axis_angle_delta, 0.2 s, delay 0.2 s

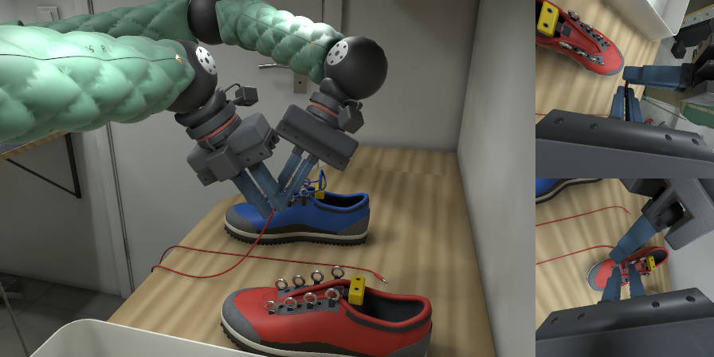R 775 -38 187, 51 10 -85, 85 -18 49, 14. L 785 -5 187, -46 -35 -81, -87 1 49, 4. Base. Camera 862 -610 467, -15 91 -38, 99 15 -1

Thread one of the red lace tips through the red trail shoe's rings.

right position: -0.2 -1.1 -0.5; rotation: -0.41 0.86 0.30 1.7; gripper: 3.6
left position: 0.0 0.2 -0.3; rotation: -0.61 -0.79 0.00 0.7; gripper: 0.0
base: 0.0 0.0 0.0
